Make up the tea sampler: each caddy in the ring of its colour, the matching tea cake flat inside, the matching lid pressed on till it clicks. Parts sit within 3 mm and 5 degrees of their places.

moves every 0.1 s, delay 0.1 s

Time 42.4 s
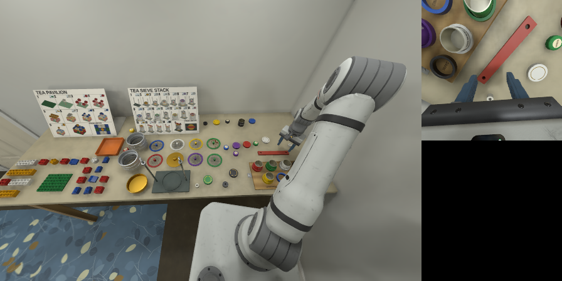C552 R610667371500600500430500572056e578542316 E508551

R538501541
R538501541
R537501541
R536502542
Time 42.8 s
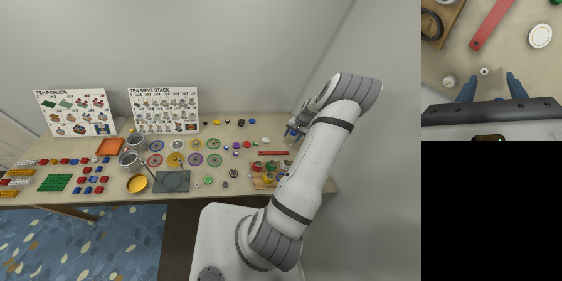C551 R625668388500600500430500572056e586554324 E508551

R536502542
R535503539
R531502534
R519502520
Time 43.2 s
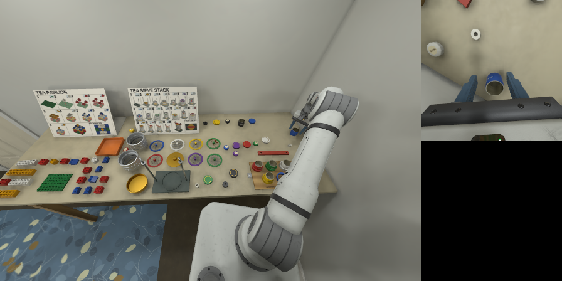C552 R640668404500600500430500572056e593573333 E508551

R507500508501500500500
hold
hold
hold
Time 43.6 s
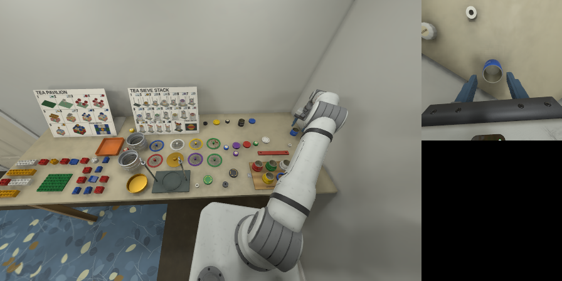C551 R645669409500600500430500572056e596581336 E508551

R499510501
R498520502
R499524501
R500518500
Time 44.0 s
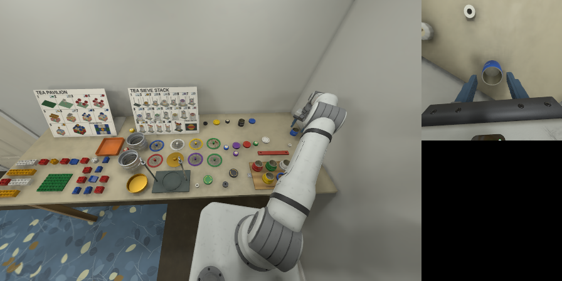C551 R644672409500600500430500572056e596583336 E508551

R500510499
R500506500
hold
hold
